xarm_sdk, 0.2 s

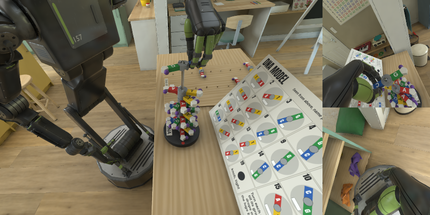R 121 -144 545, 10 87 -48, 43 -47 -77, 96, tips 15 -12 123, 21 106 124, 4 106 125, -13 107 122, -28 104 102. L 492 11 1110, -5 -10 -99, -77 64 -3, 11, tips 14 -35 124, 24 -60 125, 6 -61 125, -10 -43 56, -22 -42 51. Base. Camera 620 -332 1307, -41 57 -71, 85 52 -8
right.set_servo_cartesian([120.7, -144.1, 545.2, -121.9, -24.9, 8.1])
right.set_gripper_position(850)
right.move_thumb(15.0, -12.1, 123.1)
right.move_index(21.1, 105.7, 124.2)
right.move_middle(4.0, 106.3, 125.3)
right.move_ring(-12.5, 106.7, 121.6)
right.move_little(-28.1, 104.4, 102.2)
left.set_servo_cartesian([492.3, 10.8, 1109.9, -178.5, -6.1, -129.9])
left.set_gripper_position(94)
left.move_thumb(14.2, -34.9, 124.0)
left.move_index(24.1, -60.2, 125.3)
left.move_middle(5.8, -60.8, 124.9)
left.move_ring(-10.5, -42.9, 56.1)
left.move_little(-22.1, -42.1, 50.7)
base.move(0.0, 0.0, 0.0)

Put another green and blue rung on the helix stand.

right.set_servo_cartesian([120.9, -144.1, 545.1, -122.0, -24.9, 8.1])
left.set_servo_cartesian([491.9, 11.1, 1109.3, -178.5, -6.1, -129.9])
left.set_gripper_position(0)
left.move_thumb(16.1, -54.1, 116.9)
left.move_index(21.8, -50.1, 121.3)
left.move_middle(5.6, -50.6, 120.4)
left.move_ring(-10.7, -43.1, 56.0)
left.move_little(-21.7, -42.1, 50.6)
base.move(0.0, -0.1, 0.0)
